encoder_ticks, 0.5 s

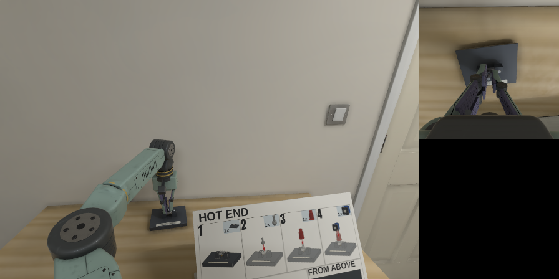R joints -35 99 90 58 82 94 161, 882 72 864, 0 -1 -100, -7 -100 1, 9. Torso joints 602. Base. Camera 249 -12 1372, 93 -12 -34, -13 -99 0
1644,3173,3073,2704,2984,3122,3883,9,602,0,0,2048

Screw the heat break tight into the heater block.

1645,3173,3072,2703,2984,3123,3914,23,602,0,0,2048
